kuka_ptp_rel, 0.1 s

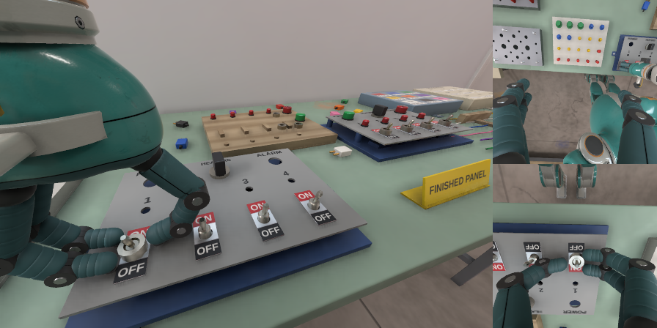R joints 92 27 -76 115 82 -89 13, 306 36 38, 1 0 -100, -6 100 0, 20, tips 0 -19 129, 12 18 131, -12 17 131. L joints 16 138 24 103 -37 99 -59, 306 315 391, 0 0 -100, 0 -100 0, 126, tips 0 75 145, 12 -74 147, -12 -74 147. Torso joints 471. Base. Head -18 33. Camera 193 -27 182, 80 -26 -55, -30 -95 0

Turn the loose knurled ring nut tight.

R: PTP_REL {A1 0.16, A2 0.15, A3 -0.31, A4 -0.20, A5 0.36, A6 0.76, A7 -12.24}
R: GRIP(19.4)
